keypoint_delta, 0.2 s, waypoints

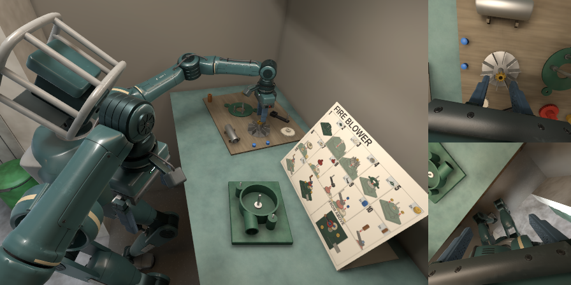R -125 430 303, -1 100 0, -39 0 -92, 110. L 205 644 893, 0 100 -1, -19 1 98, 40. Base. Camera 733, 0 67 75, 100 -1 0

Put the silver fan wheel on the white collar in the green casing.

R500500500499500500501500500 L499509500501500500501500500 B499500500
